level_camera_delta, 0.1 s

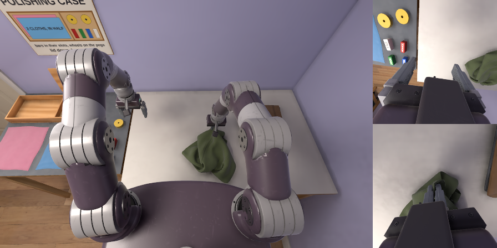R 154 861 515, 0 99 17, 100 -1 1, 8. L -248 697 490, 0 100 0, 100 0 0, 94. Base. Head 0 58. Camera 1720, 0 85 53, 100 0 0

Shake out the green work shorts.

R488457495503500500499 L500500500500500500500 B500500500
